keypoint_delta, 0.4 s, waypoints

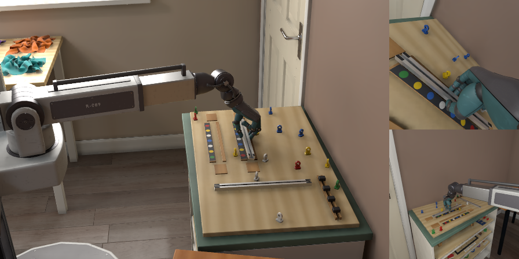R 150 970 1643, -12 99 -10, 99 13 6, 17, tips 15 31 122, 24 63 122, 6 63 123, -8 28 64, -17 31 57. Base. Camera 1793, -2 50 87, 100 3 0

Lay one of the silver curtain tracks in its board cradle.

R492501502529504500500497498t501510497i499496499m500494498r500500500l501500501
